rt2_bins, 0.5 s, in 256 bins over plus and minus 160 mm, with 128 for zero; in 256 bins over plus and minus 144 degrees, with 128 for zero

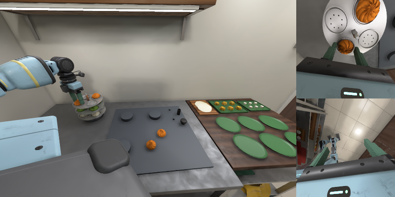R 314 -386 1153, 0 0 -100, 0 -100 0, 110. L 194 709 994, 0 0 -100, 38 -92 0, 54. Base. Head 49 32. Camera 181 68 1312, 56 64 -52, 75 -66 0

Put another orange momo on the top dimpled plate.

0 128 128 128 128 128 128 0 159 83 157 128 128 128 129 128 128 128 128 128
